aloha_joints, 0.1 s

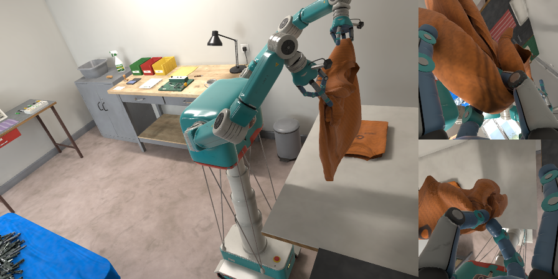R joints 111 50 -46 63 97 -106 -168, 520 -182 1517, 38 32 -87, -72 -49 -49, 0, tips 0 -8 121, 75 0 122, 0 5 118, -75 0 122. L joints 131 57 -102 54 -24 87 30, 517 177 1519, 16 -63 -76, 99 7 15, 0, tips 0 10 125, 76 0 122, 0 -4 127, -75 0 122. Torso joints 593. Base. Camera 760 -1075 2000, -54 65 -54, 84 50 -23
[2.282, 0.990, -1.783, 0.942, -0.417, 1.510, 0.526, 0.00, 0.000, 0.010, 0.125, 0.076, 0.000, 0.122, 0.000, -0.004, 0.127, -0.075, 0.000, 0.122, 1.938, 0.868, -0.800, 1.108, 1.690, -1.850, -2.926, 0.00, 0.000, -0.008, 0.121, 0.075, 0.000, 0.122, 0.000, 0.005, 0.118, -0.075, 0.000, 0.122, 0.593, 0.000, 0.000, 0.000]

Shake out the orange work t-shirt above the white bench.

[2.267, 0.858, -1.769, 0.662, -0.412, 1.650, 0.480, 0.00, 0.000, -0.022, 0.098, 0.076, 0.000, 0.121, 0.000, 0.044, 0.079, -0.075, 0.000, 0.122, 1.989, 0.806, -0.784, 0.955, 1.631, -1.885, -3.007, 0.00, 0.000, 0.015, 0.102, 0.075, 0.000, 0.122, 0.000, -0.023, 0.092, -0.076, 0.000, 0.122, 0.594, 0.000, 0.000, 0.000]
